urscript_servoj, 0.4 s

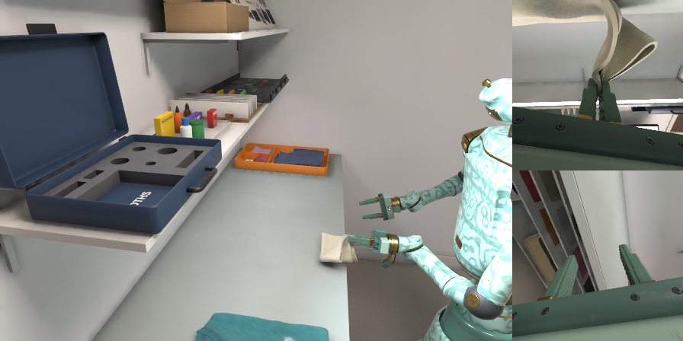R joints -17 43 -17 121 -32 -37 -1, 441 -310 837, 95 1 -31, 31 -1 95, 60. L joints 24 12 -64 97 -50 -76 -86, 510 26 894, 100 1 4, -2 97 26, 6. Torso joints 316. Base. Camera 614 1161 1606, 19 -90 -38, -98 -21 0
servoj([-0.2894, 0.7544, -0.2903, 2.1049, -0.5617, -0.6513, -0.0227]) # right
rq_move(115) # right
servoj([0.4109, 0.2048, -1.1136, 1.6863, -0.8805, -1.3192, -1.5044]) # left
rq_move(241) # left
set_torso([0.316])
set_base([0.000, 0.000, 0.0000])

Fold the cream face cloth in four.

servoj([-0.2898, 0.7545, -0.2898, 2.1047, -0.5624, -0.6503, -0.0222]) # right
servoj([0.4642, 0.1129, -1.1655, 1.5884, -0.8725, -1.3711, -1.7034]) # left
rq_move(238) # left
